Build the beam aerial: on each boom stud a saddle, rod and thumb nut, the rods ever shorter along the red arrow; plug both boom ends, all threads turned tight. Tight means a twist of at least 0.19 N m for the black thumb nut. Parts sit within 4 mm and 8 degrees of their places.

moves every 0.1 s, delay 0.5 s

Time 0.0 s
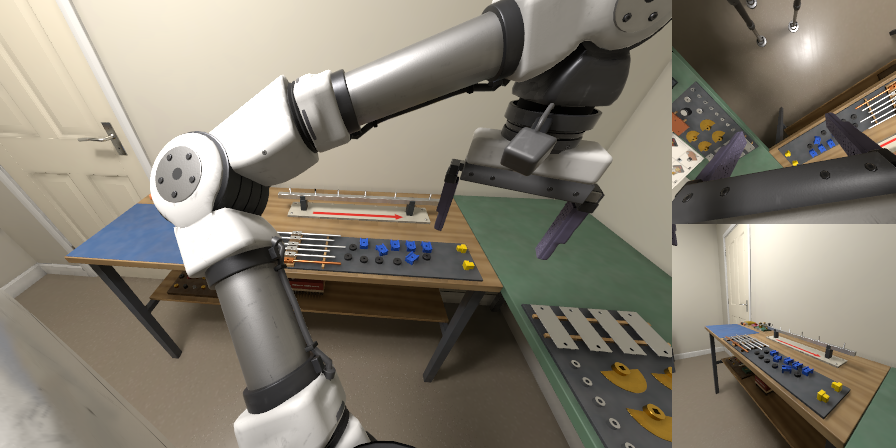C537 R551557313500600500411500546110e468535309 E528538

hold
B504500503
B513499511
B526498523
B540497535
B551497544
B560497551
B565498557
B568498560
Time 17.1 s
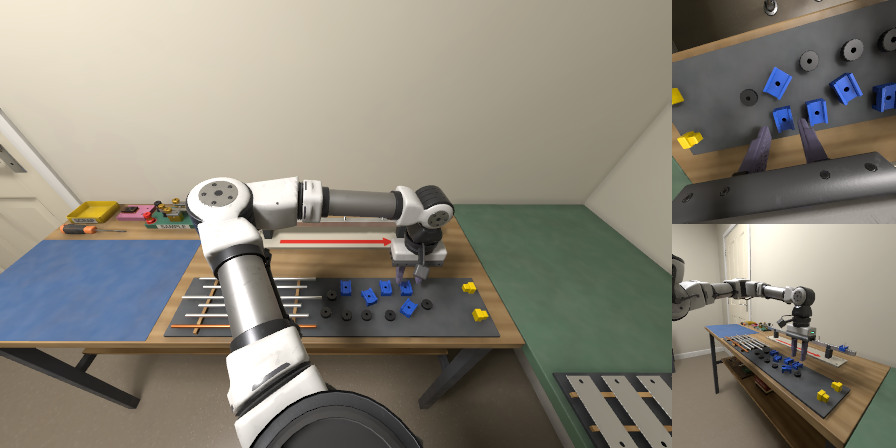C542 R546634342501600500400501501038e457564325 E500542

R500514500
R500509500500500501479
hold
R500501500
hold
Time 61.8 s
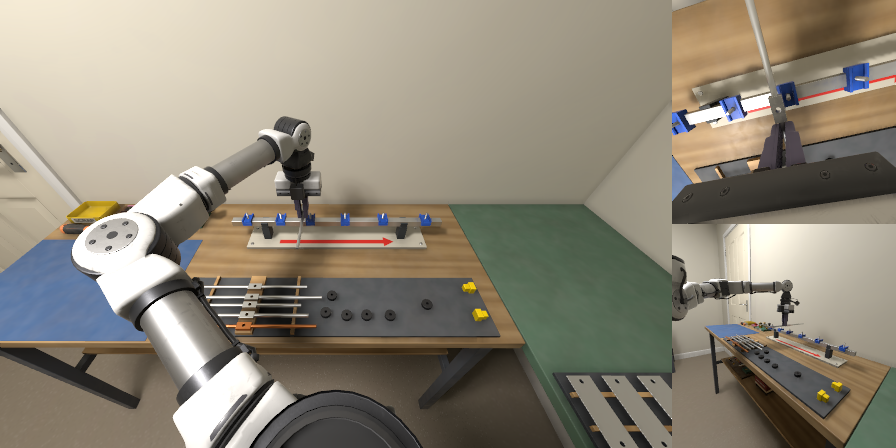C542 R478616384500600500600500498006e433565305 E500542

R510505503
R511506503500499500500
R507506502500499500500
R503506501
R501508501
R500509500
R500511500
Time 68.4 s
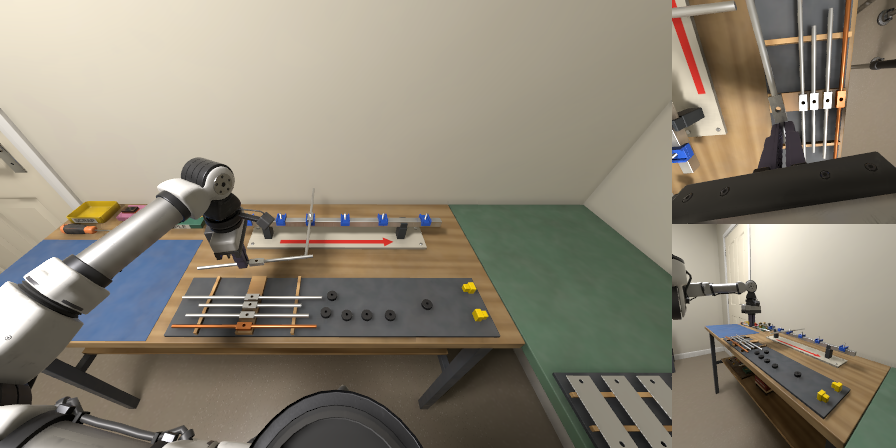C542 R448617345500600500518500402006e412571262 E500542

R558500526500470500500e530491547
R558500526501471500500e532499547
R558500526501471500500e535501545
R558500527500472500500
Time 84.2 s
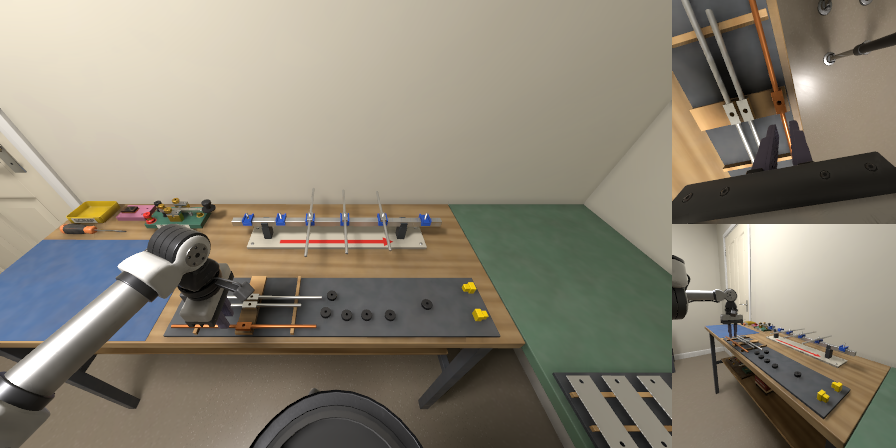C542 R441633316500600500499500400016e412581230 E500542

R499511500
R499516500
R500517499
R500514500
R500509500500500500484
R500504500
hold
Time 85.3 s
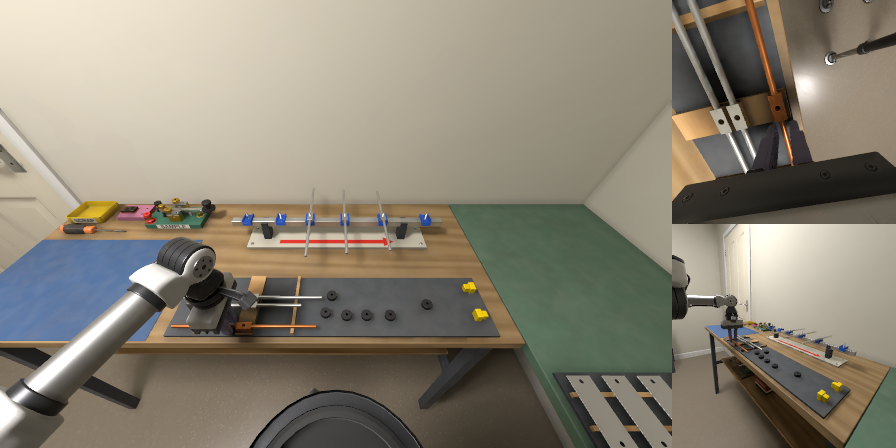C542 R441641316500600500499500400016e412584230 E500542

hold
R500488500
R500473501500498500500
R501454503500492500500
R502444508500485500500
R505447525500477500500
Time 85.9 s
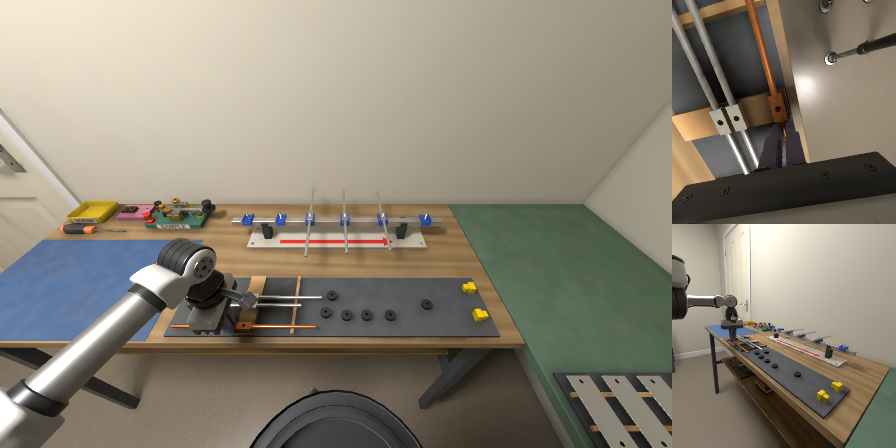C542 R441641316500600500499500400007e412584230 E500542

R509459543500470500500
R513476558500464500500
R514489564500460500500
R515497567500457500500e509486568
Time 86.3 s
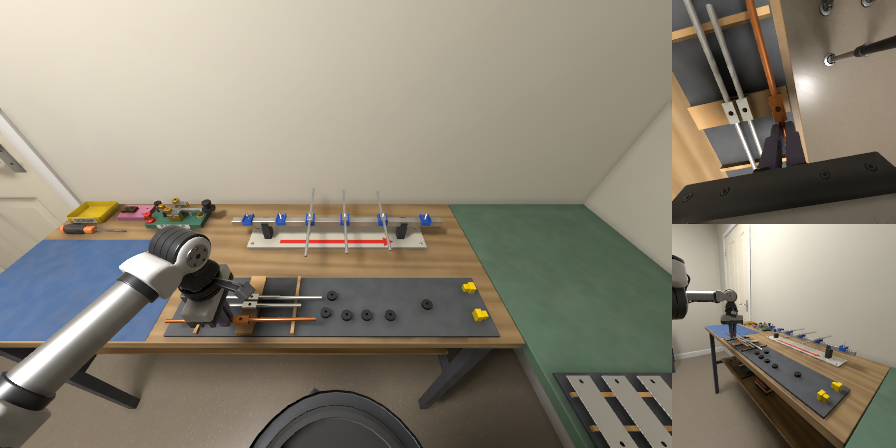C542 R441631316500600500503500400007e412579230 E500542

R514500568500456500500
R514501568501458500500
R514501567501460500500
R513501563501463500500
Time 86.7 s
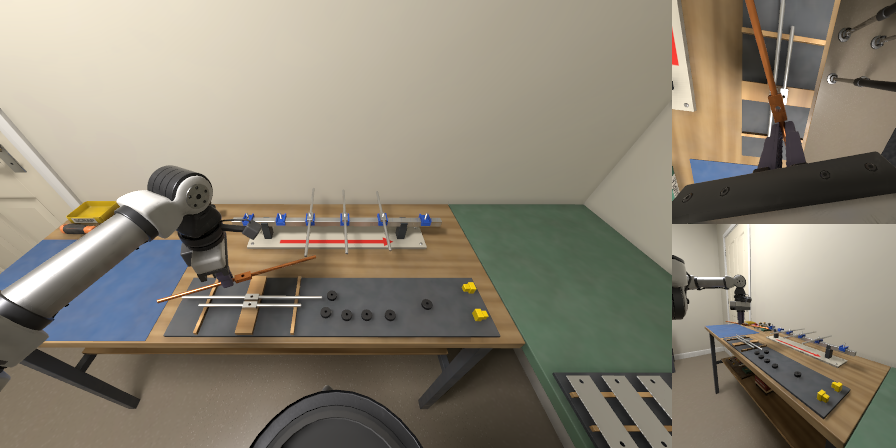C542 R444614331500600499542500409007e412566247 E500542

R512502558501466500500
R508506542501475500500
R504509526501484501500
R500508511
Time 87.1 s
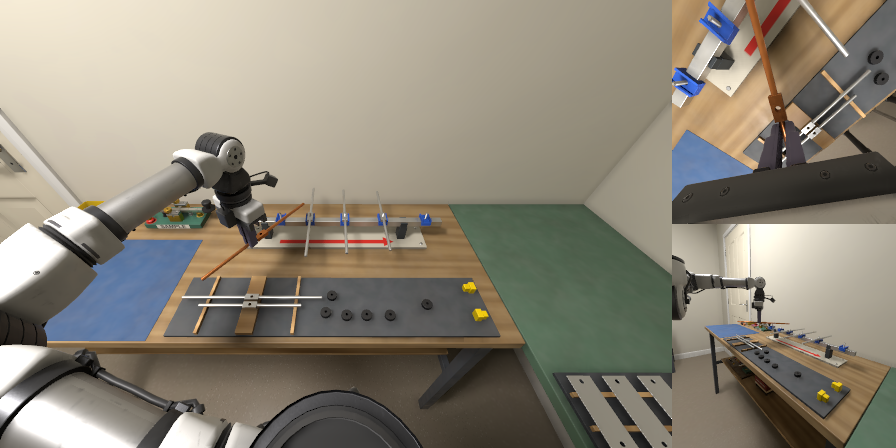C542 R450613361500600499589499454007e420560280 E500542

R500504504500498500500
R500501500
hold
hold
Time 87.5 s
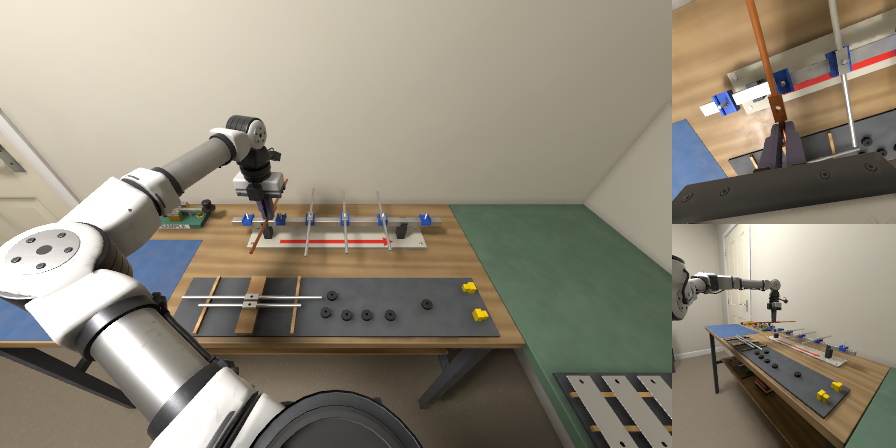C542 R455614381501600499600499492007e427559295 E500542

hold
hold
R505503501500499500500
R509505502
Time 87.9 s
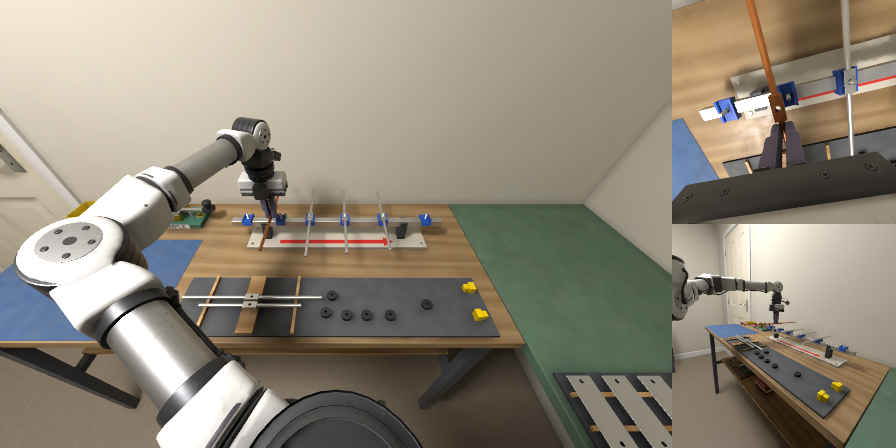C542 R455616384500600500600500498007e428560297 E500542

R510506502
R507505501
R504506501501499500500
R501508500
R500510500500500500500
R500511500
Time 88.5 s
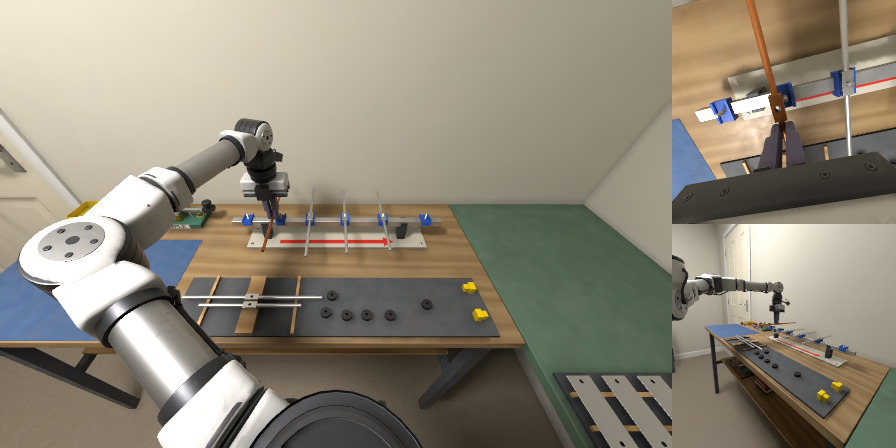C542 R457617384500600500600500499007e429561298 E500542

R500510500
R500508500
R500506500
R500505500
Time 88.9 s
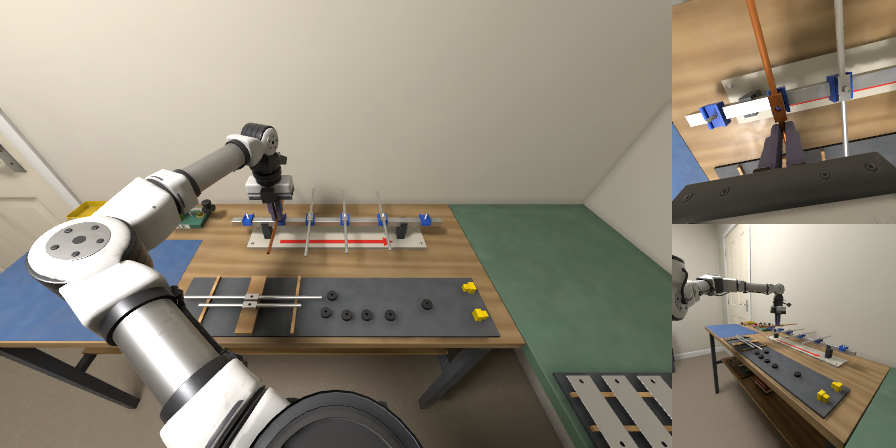C542 R459620384500600500600500500007e429562298 E500542

hold
hold
R499502500500500500514
hold
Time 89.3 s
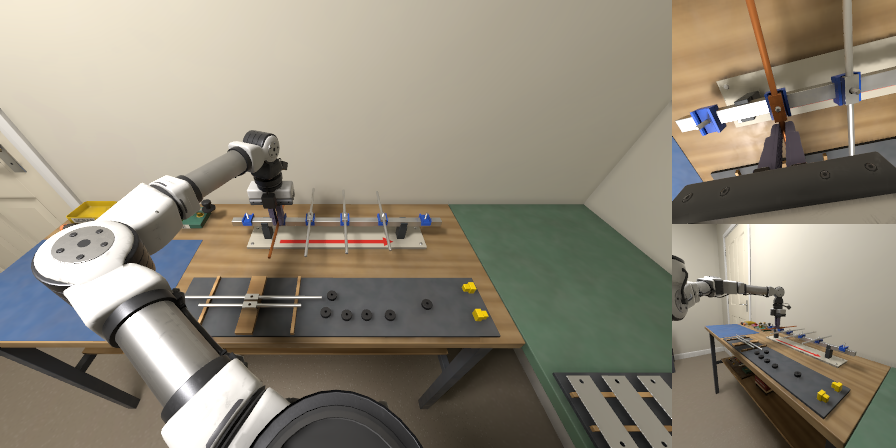C542 R459624384500600500600500499007e429564299 E500542

hold
R500501500
R500498500
R500489500
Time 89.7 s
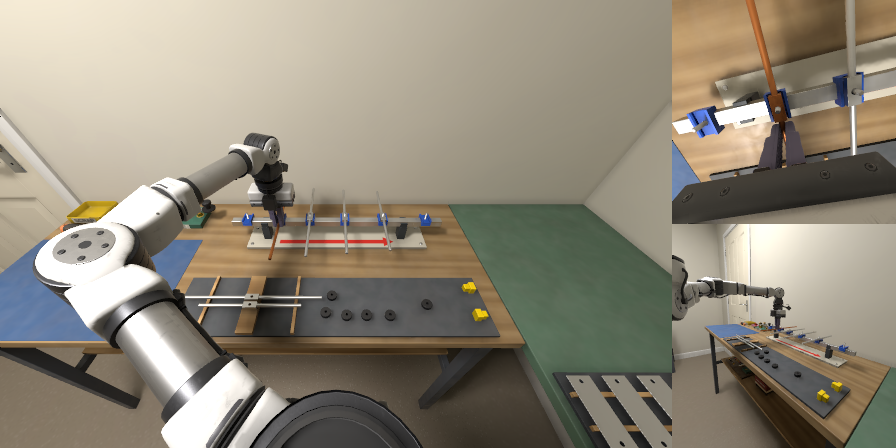C542 R459625384500600500600500499007e428564299 E500542

R500480497500498500492
R500475482499488500500
R498476464499476500500
R497484449500465500500
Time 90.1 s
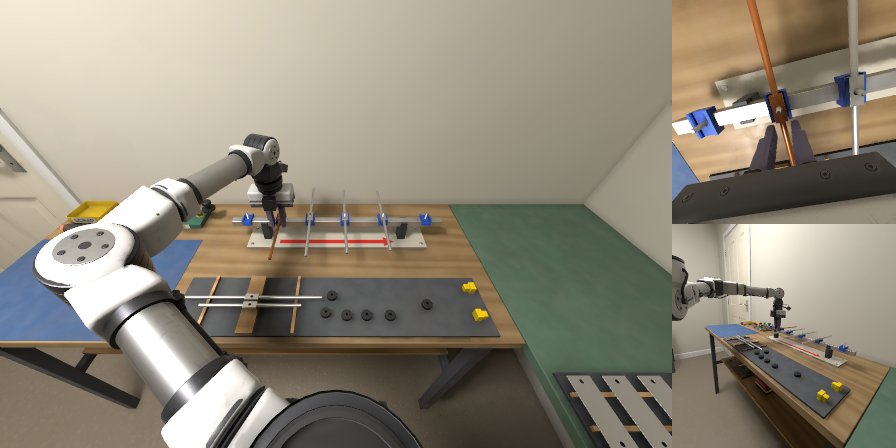C542 R459625384500600500600500499021e428564299 E500542

R497493442500459500500e480483448
R497502439499454500500e482488447
R497508438499451499500e481503447
R497515440499450499500e485503448
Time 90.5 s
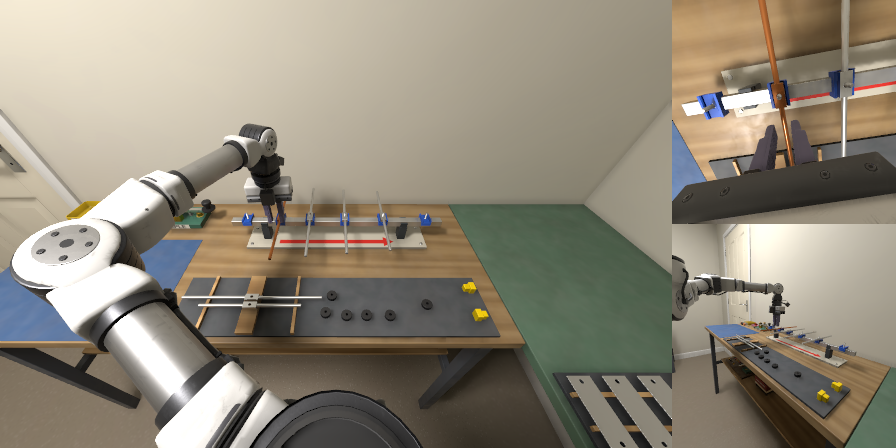C542 R459618380500600500599500510018e428561296 E500542

R497522444499451499500e490500451
R498531456499455500500e495498463
R498536470499460500500
R499532484499471499500
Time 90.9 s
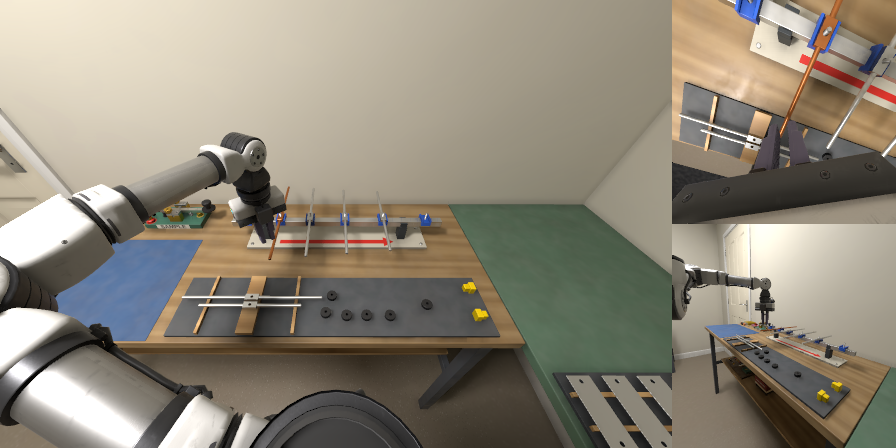C542 R457615357499600501577500563013e420554277 E500542

R500523494499483499500
R500512499500493500500
hold
hold
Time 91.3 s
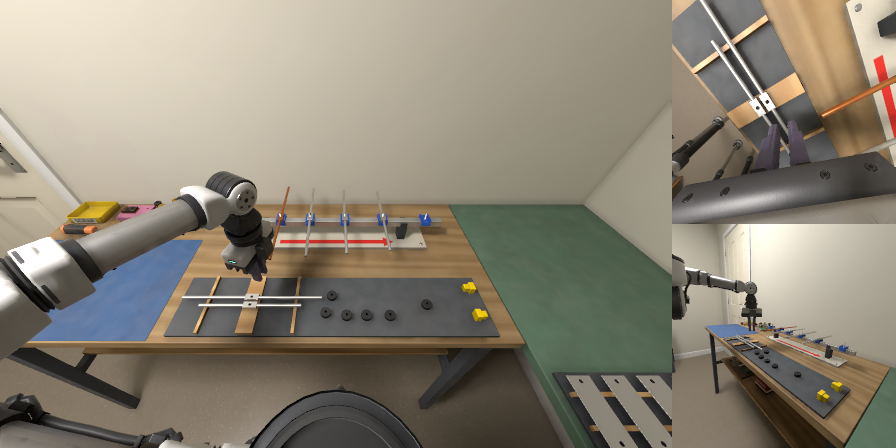C542 R456627336500600500517500599013e415554256 E500542

hold
hold
hold
hold
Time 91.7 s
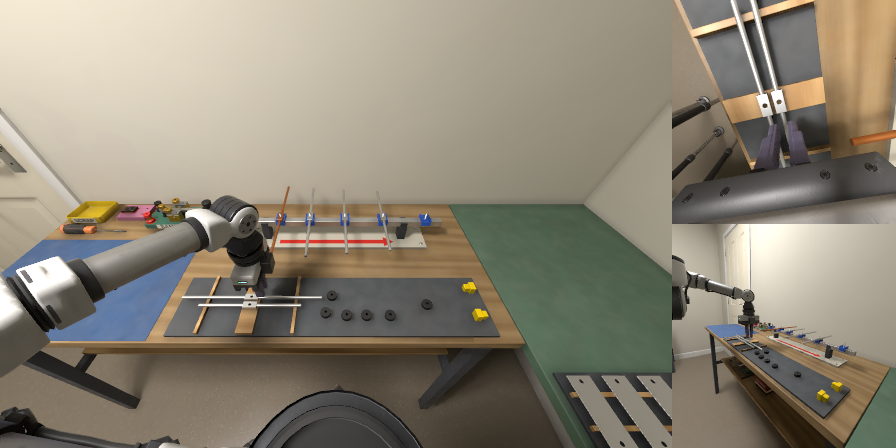C542 R456633334500600500501500600013e415556255 E500542

R500505500
R500511500
R500516501
R500518501
R500515500
R500509500500500500487
R501504500
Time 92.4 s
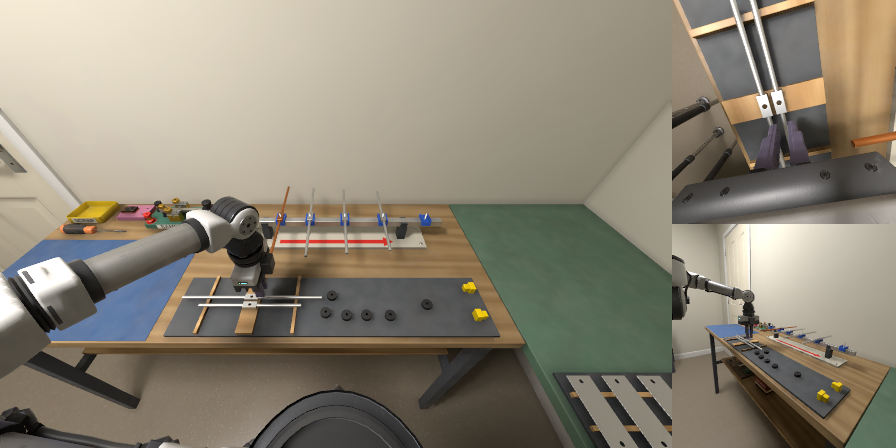C542 R456635334500600500501500600013e415556256 E500542

hold
hold
hold
hold
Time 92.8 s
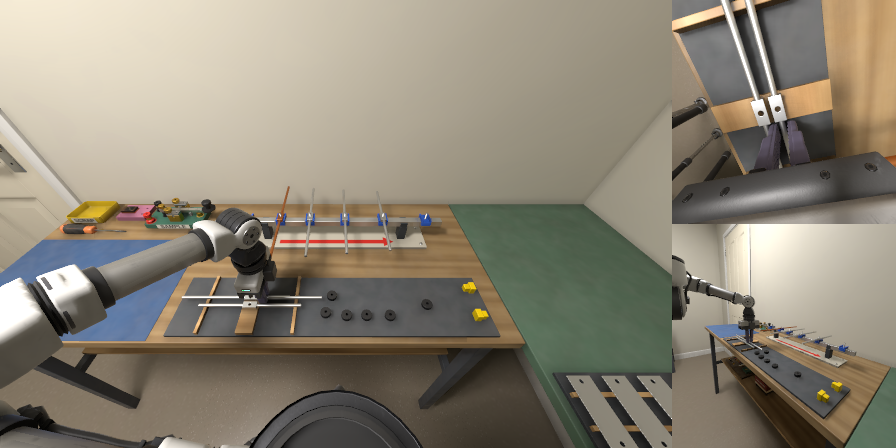C542 R456641334500600500501500600013e414559257 E500542

hold
hold
R499487500
R499473500500501500500
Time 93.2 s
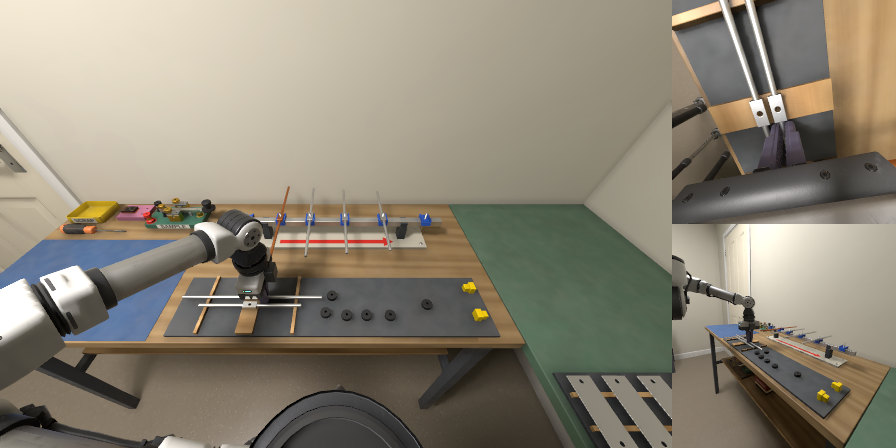C542 R456641334500600500501500600006e414559257 E500542

R499457501500507500500
R498449504500515500500
R493450515500525500500
R486458527500532500500e502499516
R480473538500537500500e500509528
R476485545500540500500e500515534
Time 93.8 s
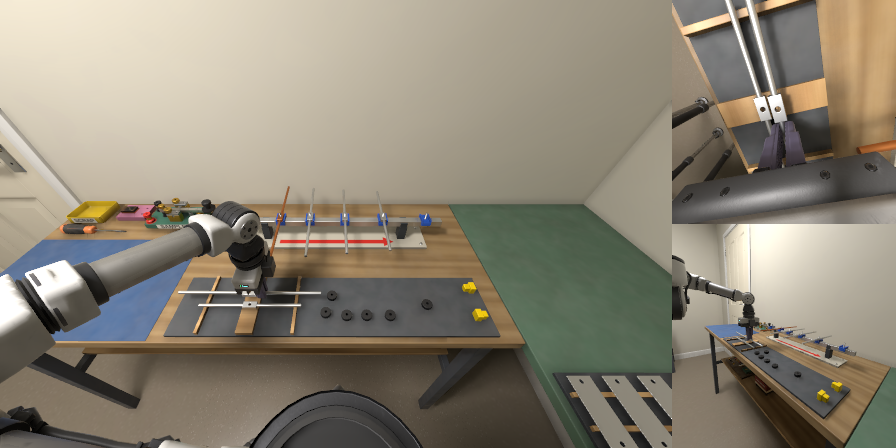C542 R456632334500600500505500600006e415555255 E500542

R474494548501542501500
R474498550501544501500
R474500550501543501500
R474501550501541501500
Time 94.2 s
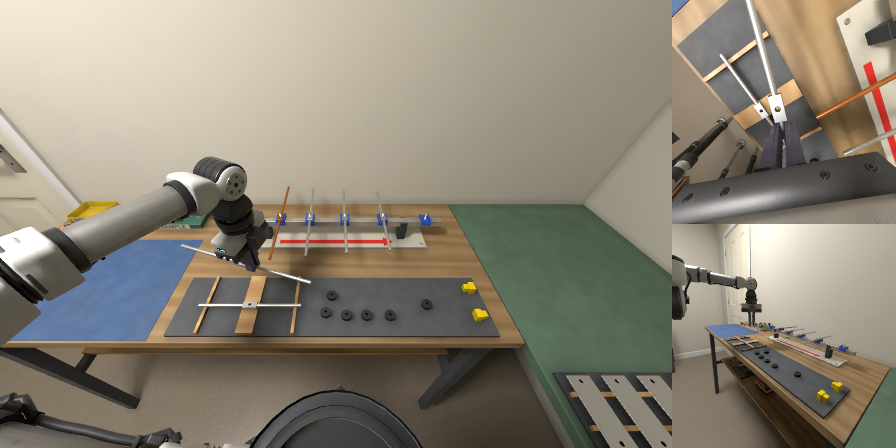C542 R452616342501600500538500592006e416552257 E500542

R474502549501537501500
R476503546501534501500
R481506535501525500500
R487509522501516501500
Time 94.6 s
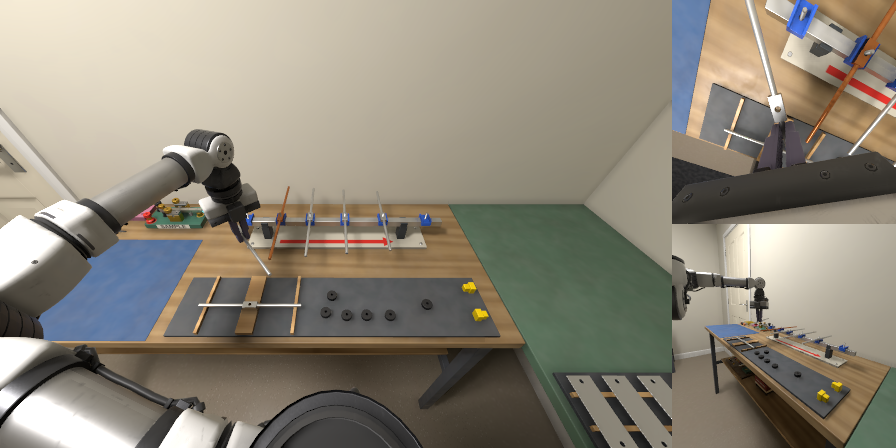C542 R441613363501600499587500549006e418560276 E500542

R494507510501508501500
hold
hold
hold
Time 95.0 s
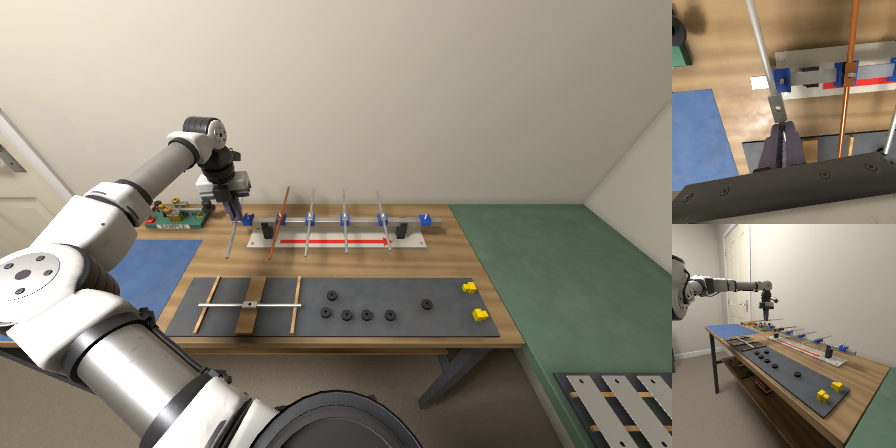C542 R432614380501600499600499508006e422563289 E500542

hold
hold
hold
R505502502500499500500
R510504503500498500500
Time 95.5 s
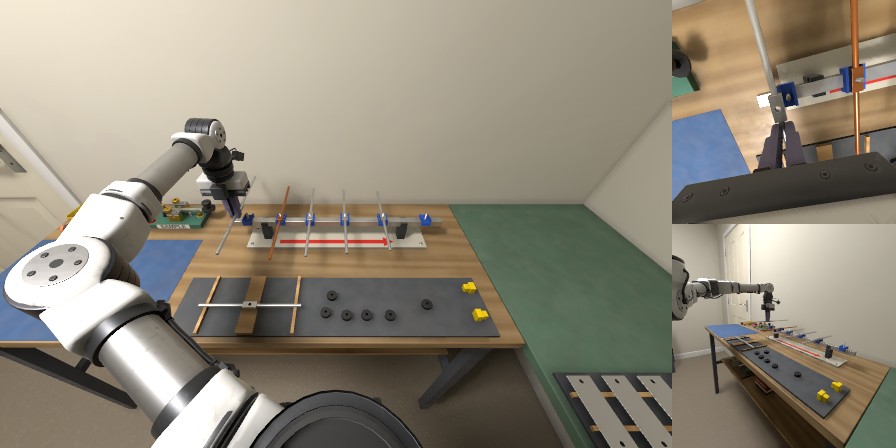C542 R430616384500600500600500498006e425565294 E500542

R511506503500498500500
R507506501
R503506501
R501508500
R500510500
R500511500
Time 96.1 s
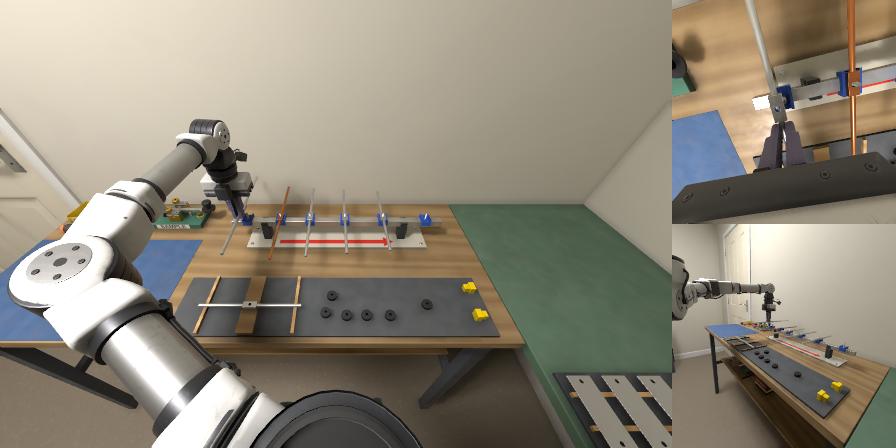C542 R433617384500600500600500500006e425566295 E500542

R500510500
R500509500
R500506500
R500505500
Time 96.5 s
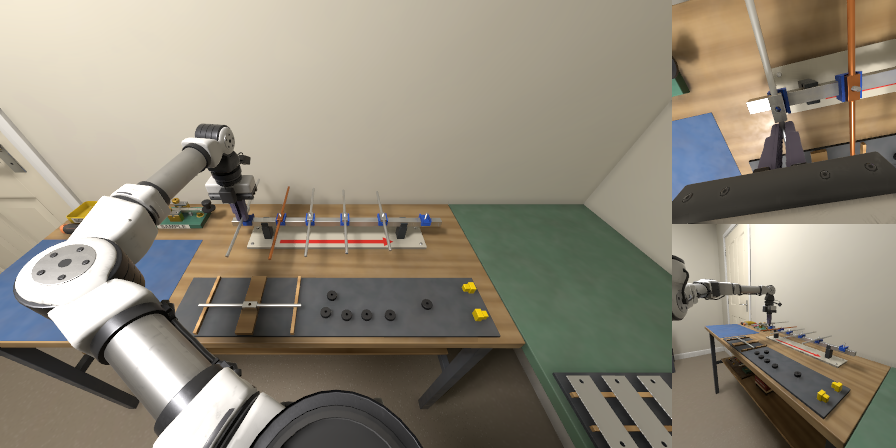C542 R434620385500600500600500500007e425567295 E500542

hold
hold
hold
R500500500500500500515
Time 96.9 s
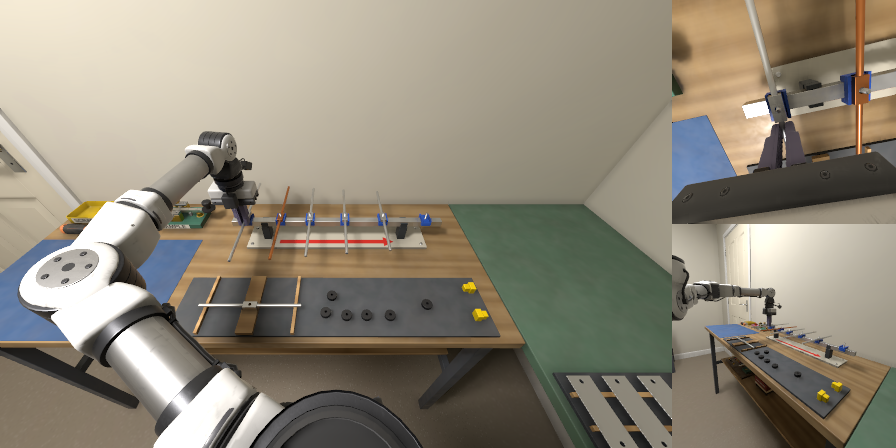C542 R434624385500600500600500500006e425569295 E500542

hold
hold
hold
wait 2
R500494500
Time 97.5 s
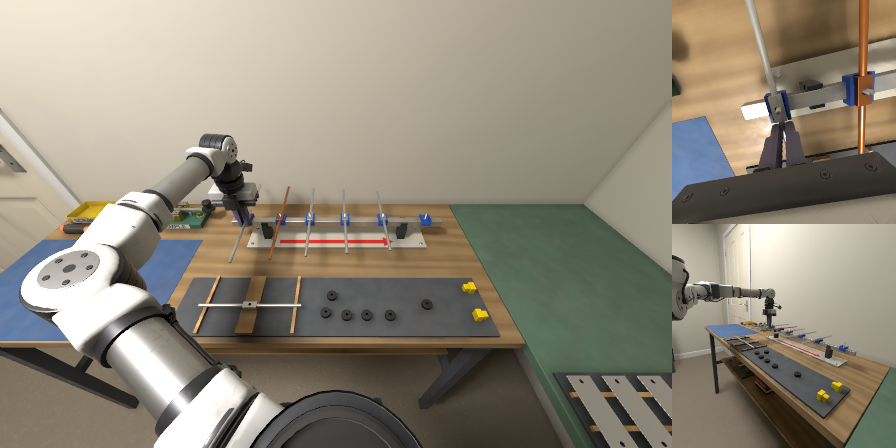C542 R434625385500600500600500500006e424570295 E500542

R500483500
R501475489500507500494
R504474469500519500500
R505481449500531500500
